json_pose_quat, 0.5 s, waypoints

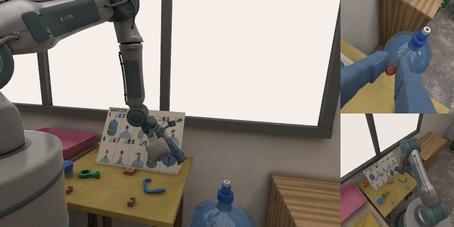R 554 -243 122, 34 -60 -72, -87 -49 0, 16. Base. Camera -159 -501 465, 90 39 -21, 41 -91 3
{"arm": {"position": [0.554, -0.243, 0.122], "rotation": [0.188, 0.799, -0.471, 0.323], "gripper": 0.016}, "base": [0.000, 0.000, 0.000]}

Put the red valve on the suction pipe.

{"arm": {"position": [0.556, -0.381, 0.123], "rotation": [0.238, 0.715, -0.591, 0.288], "gripper": 0.013}}
